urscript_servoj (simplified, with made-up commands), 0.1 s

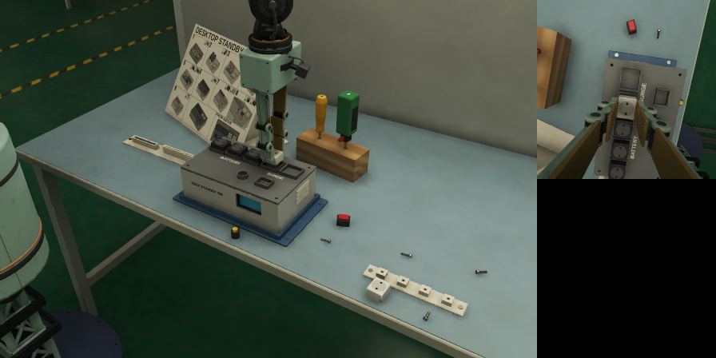R joints 50 39 114 1 27 39, 482 -529 159, 0 1 -100, -100 -1 0, 32. Torso joints 187. Base. Camera -357 -1098 759, 68 47 -56, 56 -83 -2
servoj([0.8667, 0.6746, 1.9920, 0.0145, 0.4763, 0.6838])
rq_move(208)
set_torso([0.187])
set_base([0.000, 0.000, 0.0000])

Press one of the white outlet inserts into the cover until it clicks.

servoj([0.8669, 0.6752, 1.9933, 0.0128, 0.4725, 0.6835])
rq_move(255)
set_base([0.000, 0.000, 0.0001])
